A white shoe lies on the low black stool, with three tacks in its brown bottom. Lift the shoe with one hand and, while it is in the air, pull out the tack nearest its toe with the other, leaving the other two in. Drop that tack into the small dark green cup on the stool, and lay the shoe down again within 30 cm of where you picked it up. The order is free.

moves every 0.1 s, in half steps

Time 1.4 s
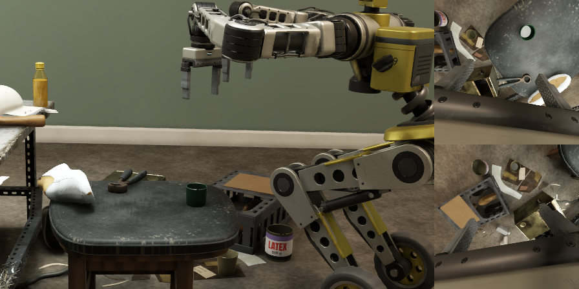C515 R519577748500600500439500421110e582531782 L493577664500600500439500421110e518533597

hold
R500506500 L500506500
R500520500e500518500 L500520500e500518500
R500536500e500536500 L500536500e500536500
R500544500e500544500 L500544500e500544500
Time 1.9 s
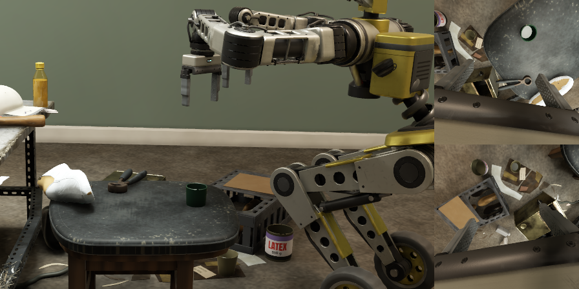C515 R519583748500600500439500421110e582535782 L493583664500600500439500421110e518537597

R500542500e500542500 L500542500e500542500
R500534500e500538500 L500534500e500540500
R500518500 L500518500e500526500
R500504500
hold
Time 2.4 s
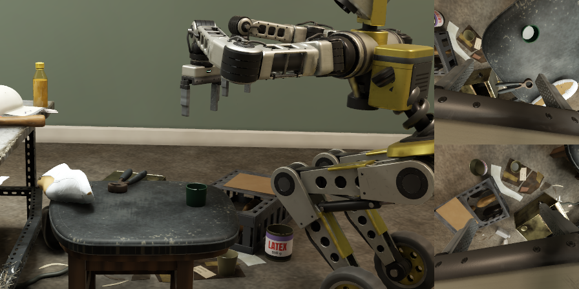C515 R519589748500600500439500421110e582543782 L493589664500600500439500421110e518545597

hold
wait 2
L498502500
L490504503504502500500
L475508510508504499500
L459512513514506499500
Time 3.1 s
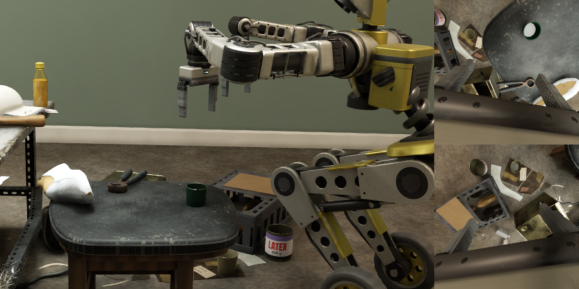C515 R519589748500600500439500421110e582543782 L491590665500600503438503422110e517545597

L443516516518508501500
L427520513522508503500
Re500500502 L413526511524508507500e496518506
Re500500502 L400532500523508513500e496524508
L389538487521508519500e498524508
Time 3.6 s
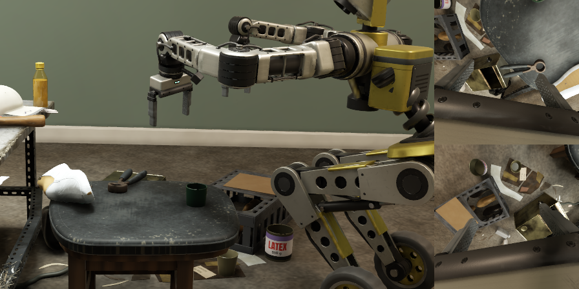C515 R519589748500600500439500421110e583543782 L470596668497597523431515429110e516549599

L382544469519506523500e500520504
L381552448514504527500e502522502
L386552431508502531500e504524500
L397554415502500532500e506524498
L410554402496498532500e504524498
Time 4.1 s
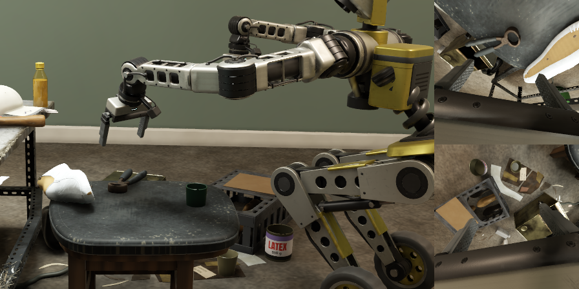C515 R519589748500600500439500421110e583542782 L439610653475591534426505433110e516555600

L426550397490498527500
L442544400488498525500
L457536411489498521500
L470526428489498515500e506514498
L483516451491498509500
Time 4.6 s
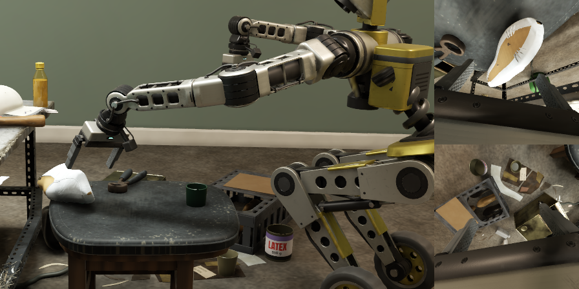C515 R519589748500600500439500421110e582542782 L424621628457586525428484433110e517560600

L492510473494498506500
hold
hold
hold
L496506502502500500488
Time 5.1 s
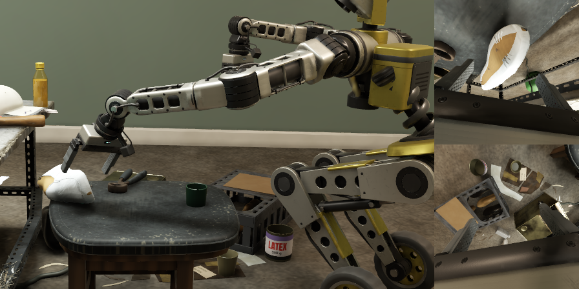C515 R519589748500600500439500421110e582542782 L423622625454586523429480433110e518560600

L492516503
L484532507504500502500
L477542509504502504500
L473546512504502504500
L475544512
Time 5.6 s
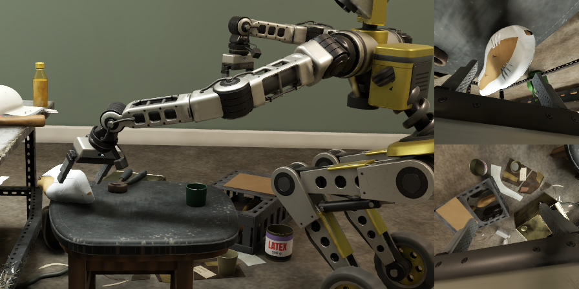C515 R519589748500600500439500421110e582542782 L418631627453584526428481433098e514568608

L479538511502500502500
L481532509
L482530507
L483528509
L492516505
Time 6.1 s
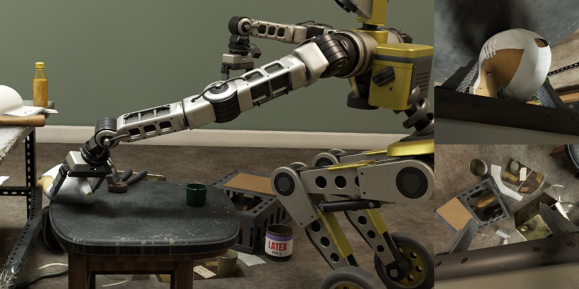C515 R519589748500600500439500421110e582542782 L413640629452583527429481433098e507572625

L498506504
hold
L500502502500500500460
L500502502500500500460
L498500500500500500460
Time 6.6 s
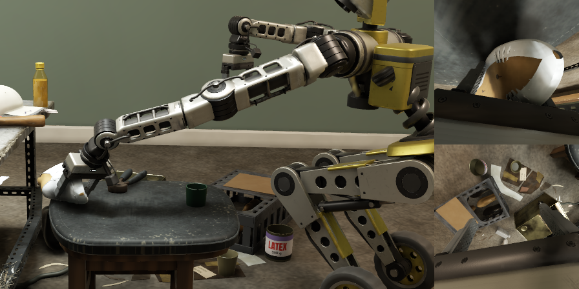C515 R519589748500600500439500421110e582542782 L413640630452583527429481433062e507572626

L502506498500500498490
L502510498500500498490
L504510498498500500490e503508490
L504510498498500500490e507510482
Le502506496
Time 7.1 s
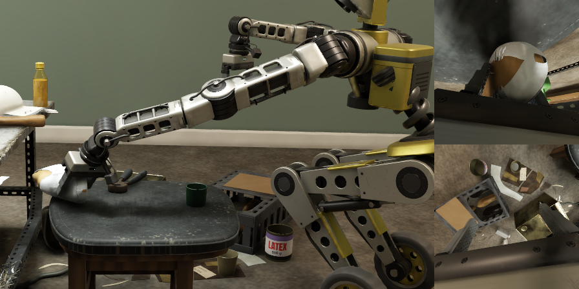C515 R520589748500600500439500421110e582542782 L412640630452583528429481433057e507572626

hold
hold
L502510498
hold
hold
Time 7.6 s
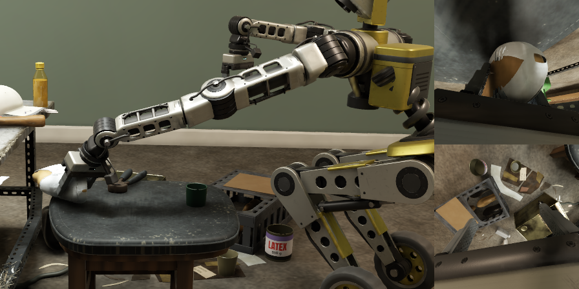C515 R520589748500600500439500421110e582542782 L412640630452583528429481433057e506571627

L508510497500498496500
L516508495502496494500
L531506492507496488500
L545502489511494483500
L555500487513490479500
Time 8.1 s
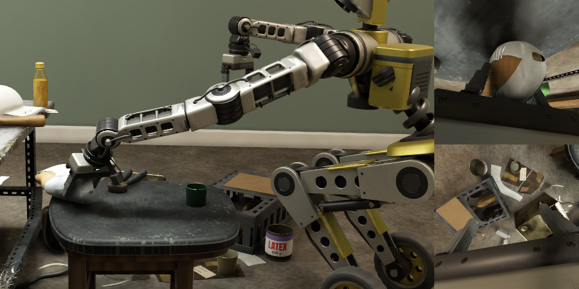C515 R519589748500600500439500421110e582542782 L418640629457585530430490429057e511573618

L561500486517490477500
L561504486519490477500
L559506488517488477500
L553508489515490479500
L545512491513492483500e516492475
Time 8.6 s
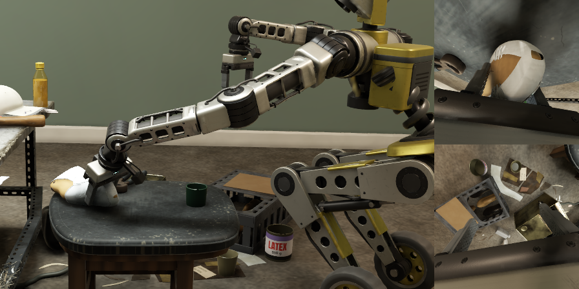C515 R519589748500600500439500421110e582542782 L433641625470586541439516422056e518572604

L533512492509494487500e509490483
L522510495505498490532e506496492
L514510497
hold
hold
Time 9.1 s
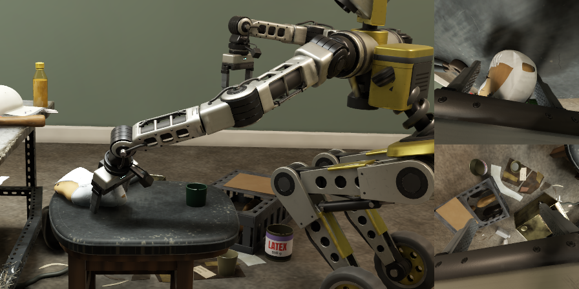C515 R519589748500600500439500421110e582542782 L438642624475586544443524422088e520571602

hold
hold
L498500502498500498500
L494500504498498496500
L490500505496498494500
L485500509495498490500
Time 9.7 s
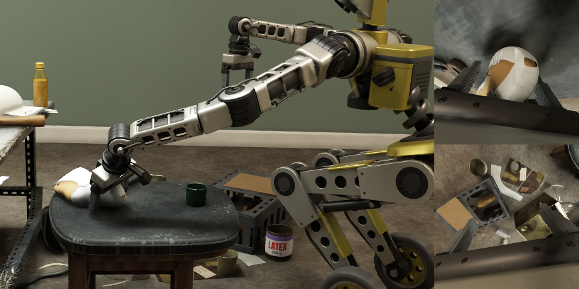C515 R519589748500600500439500421110e582542782 L437642625477588542444524421088e518571604

L481500513493498486500
L481500515493498486500
L487498509495498492500
hold
hold
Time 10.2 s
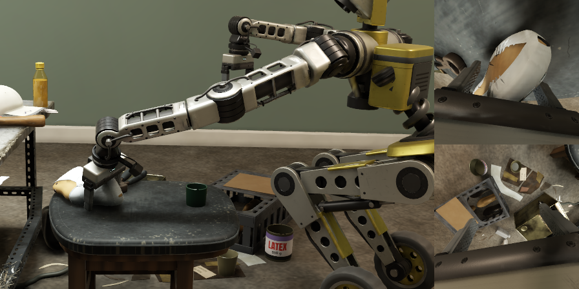C515 R519589748500600500439500421110e582542782 L434642627485591538447525419088e511571616

L500502500500500500460
L500500500500500500460
L500500500500500500460
L500500500500500500490
L500500500500500500490
L500500500500500500490
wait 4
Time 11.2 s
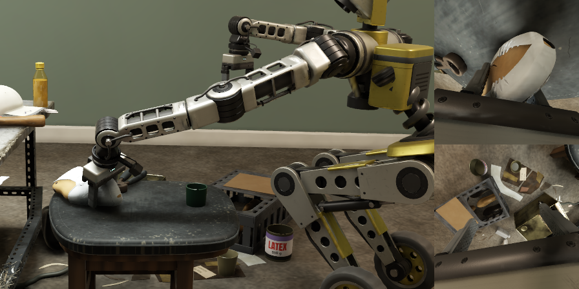C515 R519589748500600500439500421110e582542782 L434642627485591538448525419057e510571616

R500500496500500500460 L502490500
R501498492500498500460 L506474498502500498500
R503496486498498502460 L512446499504500498500
R503494480496498504460 L518424501506500496500
R504492470496496504460 L524406502508500495500
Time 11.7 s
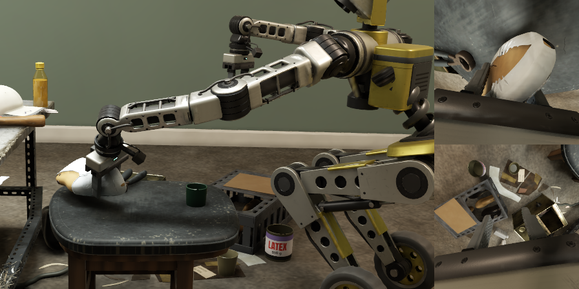C515 R520588745499600499440498420038e582542782 L437633627488592538448527419057e514567607

R504490462496494504484 L530400506510498495500
R507488456494494506500 L539404516513498491500
R507488450494492506500 L550418535515498485500
R507488446494492506500 L561442554519498483500
R507486446492492505500 L568464568521498481500
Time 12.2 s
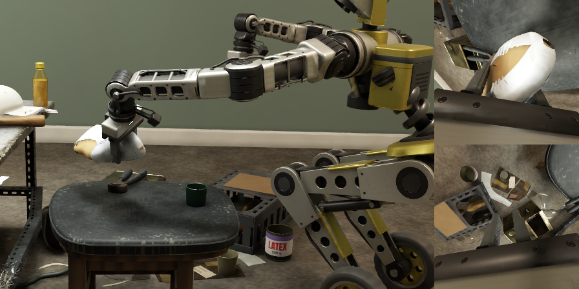C515 R521586734495600494445492417022e581542780 L447612632497589546454539421057e521553595

R507486446492492505500 L569482578519496479500
R507488446492492505500 L569490580519496481500
R505488446494492506500 L569494580521496481500
R505488446494492508500 L567492580521496481500
R504488444492492507500 L567494580519496479500
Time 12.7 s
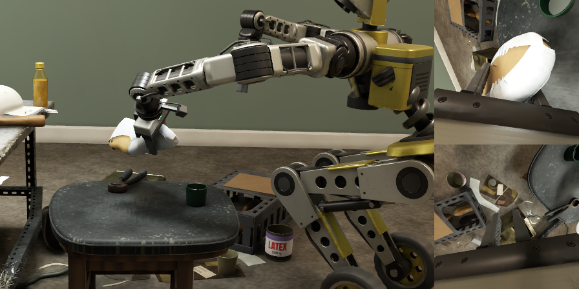C515 R523582718490598486453483413022e578542776 L469609655514578561468562429056e523544591

R501492446492492505500 L567492580519498481500
R497498446494492506500 L567492580521498481500
R491502447494494506500 L565492580521496481500
R485508449494494504500 L565494580519496481500
R481514455496496504500 L567494580519496481500
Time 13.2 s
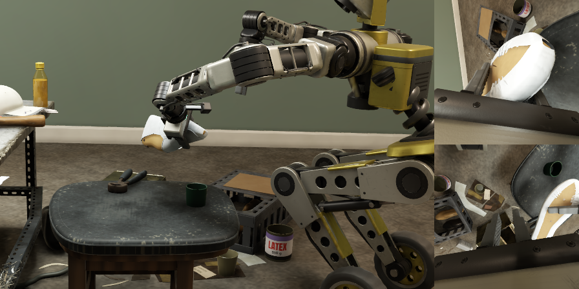C515 R521581703486597479460475412022e574543769 L488608677526563573484577439056e523546592

R478516463498496504500 L567492580521496481500
R478516471498498502500 L565492578521498481500
R481514477498498502500 L559492574519498483500
R487512481498498502500 L552494565517498485500e493538514
R493506488 L537494546513498491500
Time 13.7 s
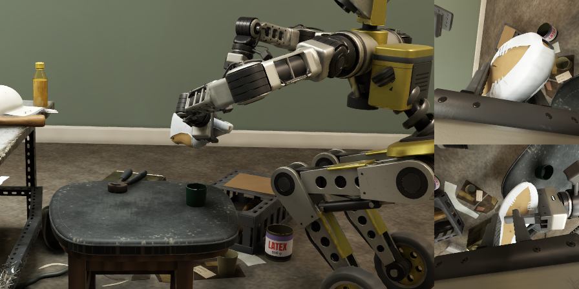C515 R516585695485596477463472411022e571545762 L506608697534545582501587452056e522557594

R494504494 L520494527508498495500
L509496513
hold
hold
hold
R498504498 L498498500504500502500
